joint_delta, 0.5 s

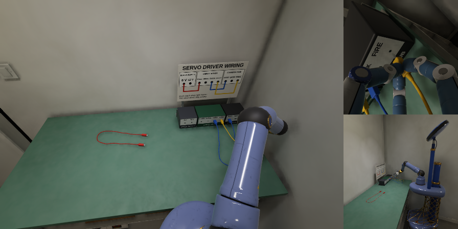R joints 27 64 -34 77 -76 -55 -113, 638 -400 60, 77 3 -64, -64 -1 -77, 2, tips 0 -4 143, 12 5 145, -11 4 145. Torso joints 520. Base. Camera 23 141 751, 73 -9 -68, -12 -99 0

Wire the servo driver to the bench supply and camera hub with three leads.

R499510500474493505520512t500499501i469494478m532494476 B500500500
